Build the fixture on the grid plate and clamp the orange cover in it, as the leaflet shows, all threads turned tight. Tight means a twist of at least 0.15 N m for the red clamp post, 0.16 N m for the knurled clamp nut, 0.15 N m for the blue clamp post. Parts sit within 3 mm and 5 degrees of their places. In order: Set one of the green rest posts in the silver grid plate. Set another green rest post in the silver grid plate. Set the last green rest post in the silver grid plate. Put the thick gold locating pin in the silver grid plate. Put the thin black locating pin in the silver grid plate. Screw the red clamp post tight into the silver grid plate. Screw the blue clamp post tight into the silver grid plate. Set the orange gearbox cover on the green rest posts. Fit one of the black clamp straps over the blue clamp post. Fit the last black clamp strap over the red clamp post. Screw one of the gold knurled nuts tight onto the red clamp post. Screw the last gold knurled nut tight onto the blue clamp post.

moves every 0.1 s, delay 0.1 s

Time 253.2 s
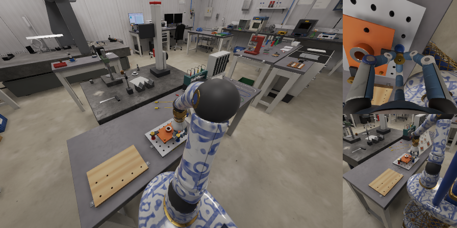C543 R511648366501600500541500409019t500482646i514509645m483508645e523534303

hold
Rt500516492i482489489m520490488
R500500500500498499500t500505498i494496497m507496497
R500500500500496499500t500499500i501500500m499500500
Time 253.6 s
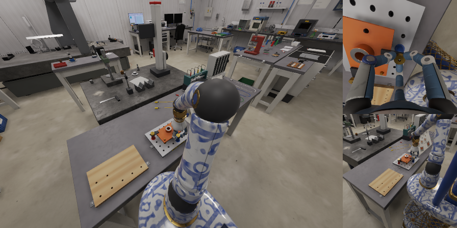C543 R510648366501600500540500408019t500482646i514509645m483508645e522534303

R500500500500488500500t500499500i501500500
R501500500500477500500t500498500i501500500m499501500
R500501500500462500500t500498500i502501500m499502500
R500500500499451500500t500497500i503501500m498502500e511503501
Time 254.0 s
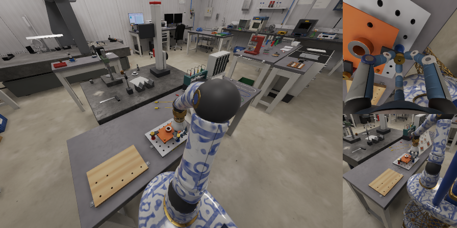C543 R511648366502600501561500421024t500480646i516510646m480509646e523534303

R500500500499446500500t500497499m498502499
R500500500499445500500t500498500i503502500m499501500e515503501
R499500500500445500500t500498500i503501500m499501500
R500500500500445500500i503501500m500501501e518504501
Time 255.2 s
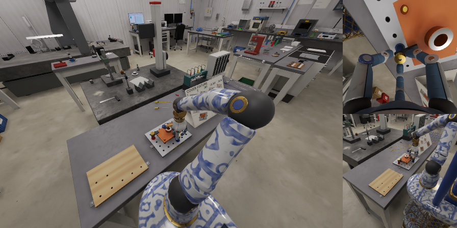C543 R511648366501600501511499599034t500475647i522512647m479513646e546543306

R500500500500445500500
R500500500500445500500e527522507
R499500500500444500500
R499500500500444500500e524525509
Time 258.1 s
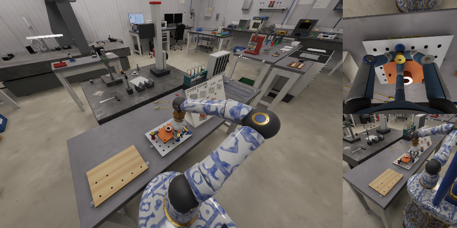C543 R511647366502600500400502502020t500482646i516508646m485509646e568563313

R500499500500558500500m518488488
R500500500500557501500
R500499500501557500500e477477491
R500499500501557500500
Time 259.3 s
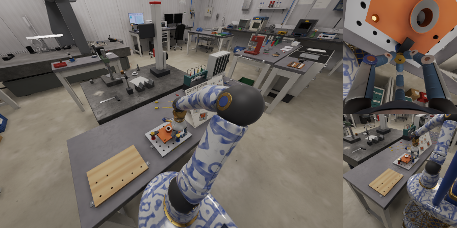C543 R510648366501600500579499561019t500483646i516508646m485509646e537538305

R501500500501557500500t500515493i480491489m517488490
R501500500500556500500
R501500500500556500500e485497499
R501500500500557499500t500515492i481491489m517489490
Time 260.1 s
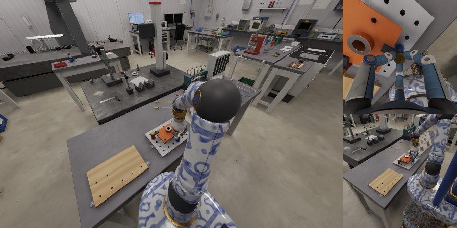C543 R510648366501600500560500420019t500483646i515508646m484509646e523534303

hold
Rt500516492i480490488m519487488
hold
Rt500512494i485492491m515490491
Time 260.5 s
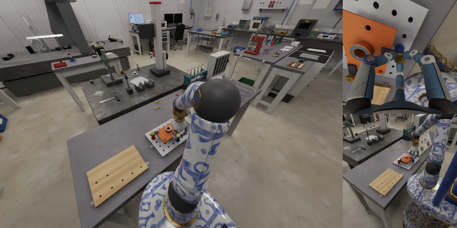C543 R510648366501600500547500412019t500483646i515508646m484509646e523534303

R501500500500499499500t500504499i495497498m505497498
R501500500500496499500t500499500i501500500m500501500
R501500500500487500500t500499500i501501500m499501500
R501500500500476500500t500498500i502501500m499501500
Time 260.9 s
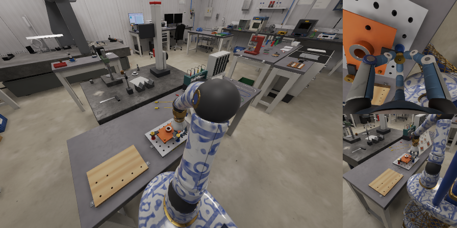C543 R510648366501600500549500413021t500481646i516508646m483509646e523534303

R500500500500462500500t500498500m499501500
R500500500500450500500t500496500i504502500m497502500e511503501
R500500500499445500500t500495499i504503500
R500500500499444500500t500497500e516504502
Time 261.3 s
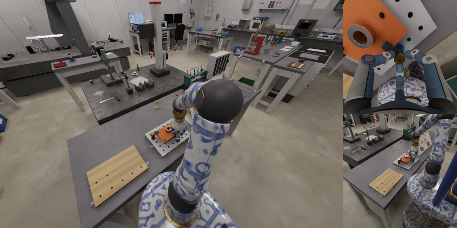C543 R511648366501600501585499448027t500478646i518510646m481511647e525535303

R499500500500443500500
R500500499500444500500e519505501
R500500499499444500500
R500500500499444500500e524509504
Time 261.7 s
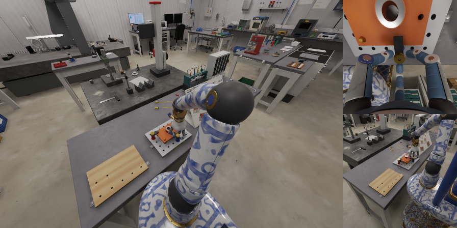C543 R510648366501600501599499516033t500475646i521512646m478512647e532536304

R499500500500443500500t500499500
R500500500500448500500e525512503
R500500500500466500500
hold
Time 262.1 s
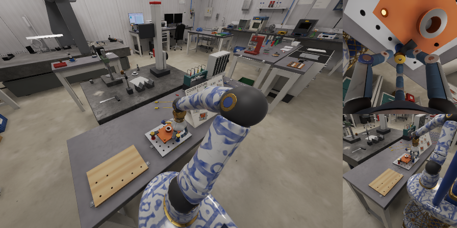C543 R510648366502600501549499587034t500475646i521512646m478512647e541540305

R500500500499498500500
hold
R500500500
hold
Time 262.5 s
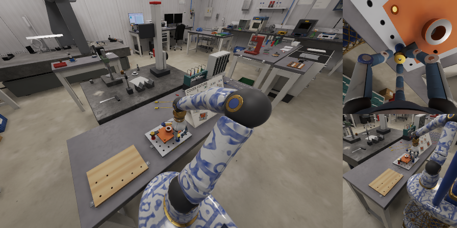C543 R511648366501600500538499592034t500474646i521512646m478512647e544542306

hold
hold
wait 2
R499500499t500505500i496498500m505497500
R499499499t500511500i491495500m509495500
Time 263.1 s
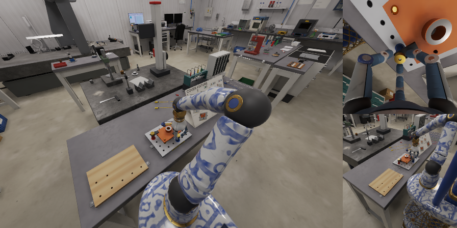C543 R510648366501600500538499592034t500475646i521512646m478512647e544541306

R499499500t500508497i490495496m510494495
R500499500500502500500t500501500i499500500m502499500
R500499500500505500500t500507497i490494495m511494495
R499499500500507500500t500520491i476486486m525486485
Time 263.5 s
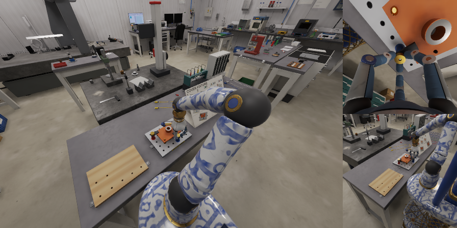C543 R510647366501600500540499592023t500481646i517510646m483509647e543541305

R499500500500509500500t500530482i464479471m537479470
R500499500501509500500t500531479i462478467m539478465
R500499500501509500500
R500499500500509500500t500530480i463480468m537478466
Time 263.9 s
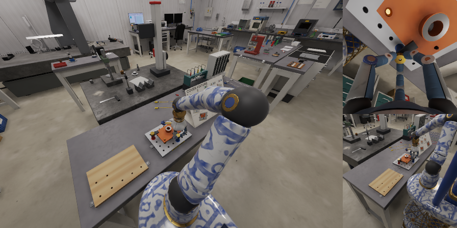C543 R510647366501600501551499586018t500484645i516508646m485509646e541540305

R500499500500508500500
R500499500500508500500i462481467m536476466
R499499500500508500500
R499499501500508500500
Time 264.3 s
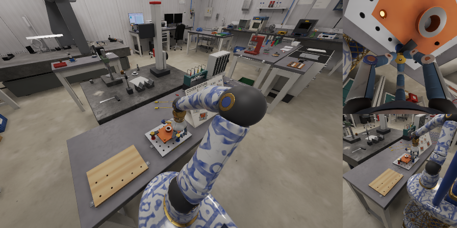C543 R510647366501600500561499579018t500484645i517507645m486510646e539539305

R500499501500508500500e499499500
R500499501500508500500
R500499500500508500500i461482467m535475466
R499499500500507500500
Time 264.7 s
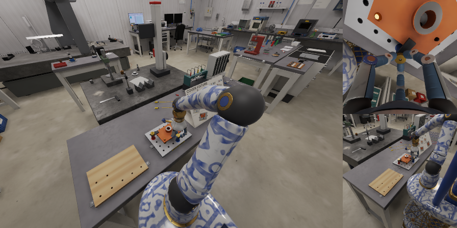C543 R510648366501600500570499572018t500484645i516507645m486510646e538539305

R500499501500507500500
R500499501500507500500
R500499500501507500500i460483467m535474466
R500499500501506500500
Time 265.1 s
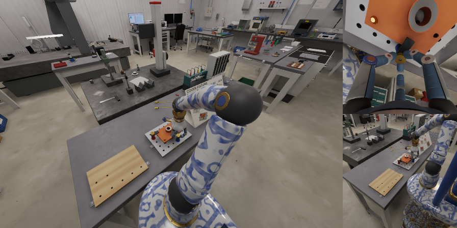C543 R510648366501600500577499564018t500484645i516507645m486510646e536538305

R500499500500506500500
R500499501500506500500
R500499500500506500500
R500499500500506500500
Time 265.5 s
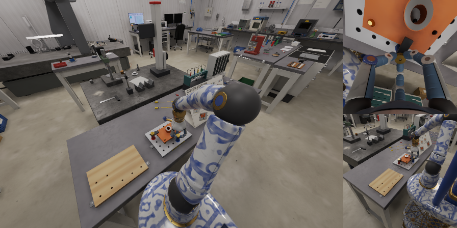C543 R510648366501600501582499558018t500484645i516508645m485509646e535538304

R500499500500506500500
R500499500500506500500e501500500
R500499500500506500500
R500499500500505500500
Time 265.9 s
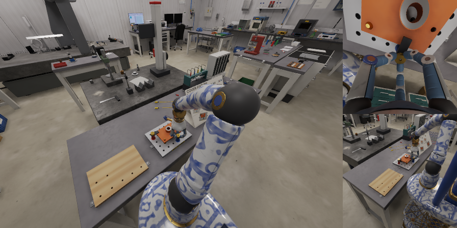C543 R510648366501600500586499551018t500484645i516508645m486509646e534537304

R500499500500505500500
R500499500500505500500
R500499500500505500500
R500499500500504500500
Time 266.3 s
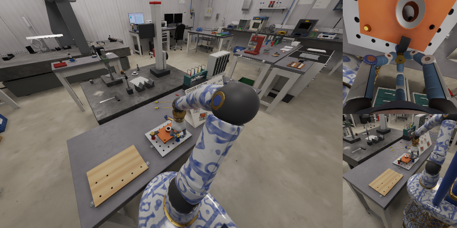C543 R510648366501600500589499545018t500484645i516508645m486509646e534537304

R500499500500504500500i460484467m535474466
R500499500500504500500
R500499500500504500500
R500499500500504500500
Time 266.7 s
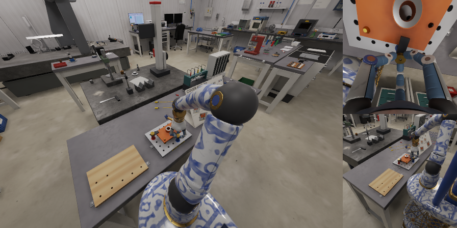C543 R510648366501600500591499540018t500484645i516508645m486509646e533537304

R500499500500504500500
R500499500500503500500
R500499500500502500500
hold
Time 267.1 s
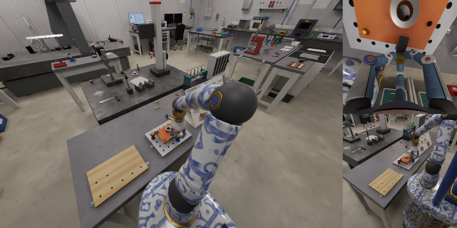C543 R510648366501600500593499537018t500484645i516508645m486510646e533537304

hold
Rt501529481i459484467m535473466
hold
R501498501
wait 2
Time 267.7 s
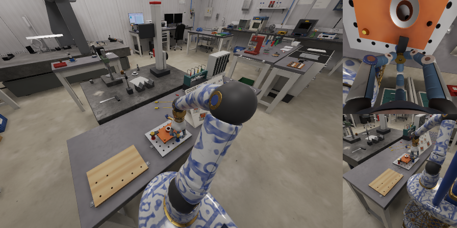C543 R510648366501600500593499537018t500484645i516508645m485509646e533537304

R500498500500505500500
R500498500500509500500
R501498500500510500500
R501498500501509500500
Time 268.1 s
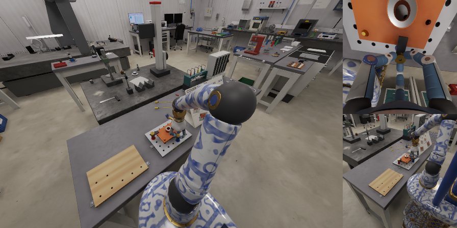C543 R510648366501600500595499531018t500484645i516508645m485509646e532537304

R501498500501509500500
R501498500500509500500i459485467m534473466
R501498501500509500500
R501498500500509500500
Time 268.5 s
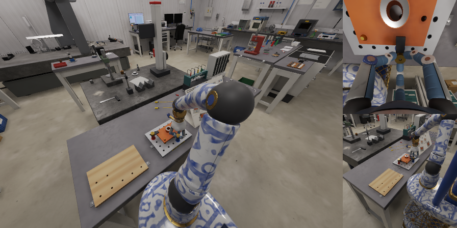C543 R510648366501600501598499520018t500484645i516508645m485509646e531536304

R501498500500508500500
R501498500500507500500e500500500
R501498500500507500500
R501498500500508500500
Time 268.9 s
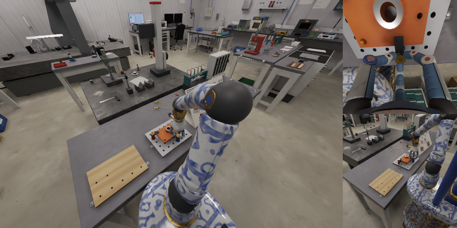C543 R510648366501600500599499511018t500484645i515508645m485509646e530536304

R501498500500507500500
R501498500500507499500
R501498500500506499500
R501498500500506500500t501530480i458487466m534471465
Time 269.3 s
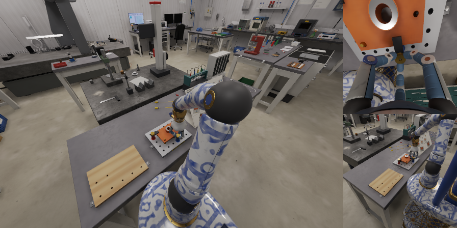C543 R510648366501600500600499501018t500484645i516508645m486509646e529536304

R501498500500506500500
R501498500500506500500
R501498500500505500500
R501498500500505500500
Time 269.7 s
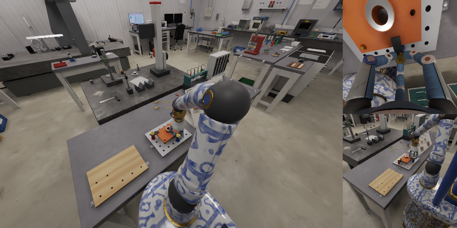C543 R510648366501600500600499495018t500484645i516508645m486510646e528536304

R501498500500504500500
R501498500500504500500
hold
hold
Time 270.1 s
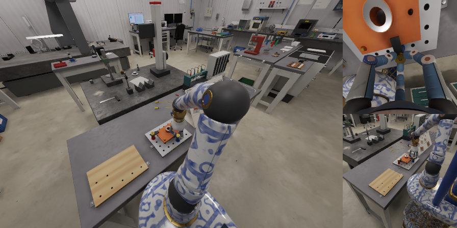C543 R510648366501600500599499490018t500484645i516508645m486510646e528535304

Rt501523487i465487475m530477475
Rt500508496i487496494m510490494
Rt500499500i500501500m499500500
Rt500499500i500501500m499500500
Rt500499500i501502500m498500500
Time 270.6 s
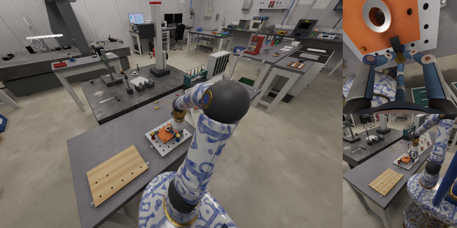C543 R510648366501600500599499489020t500482646i517507646m485511646e528535304

Rt500499499m498500499
Rt500495499i504504499m494502499
Rt500487500i509507500m489505500
Rt500482501i514509501m485508501
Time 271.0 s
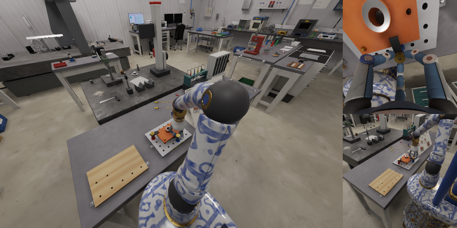C543 R510647366501600500599499488028t500478645i520510646m481512646e528535303

Rt500487501
Ri507505500
hold
hold
